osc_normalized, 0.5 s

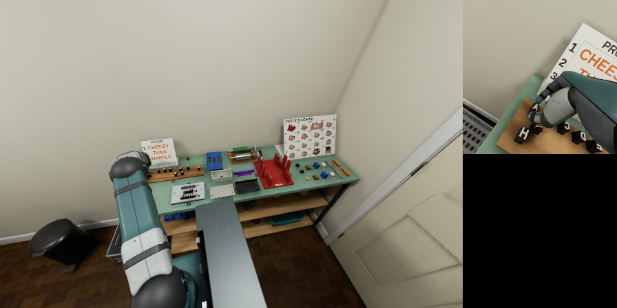R 280 -719 43, 26 -1 -97, -7 -100 0, 11, tips 15 28 124, 15 65 125, 7 44 74. Base. Head -105 41. Camera -82 92 797, -20 -73 -66, -97 26 0

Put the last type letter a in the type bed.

[0.000, 0.000, -0.002, 0.000, 0.000, 0.000, 0.91, -0.001, 0.029, 0.000, 0.002, -0.025, 0.001, 0.000, 0.000, 0.000, 0.000, 0.000, 0.000, 0.000, 0.000]
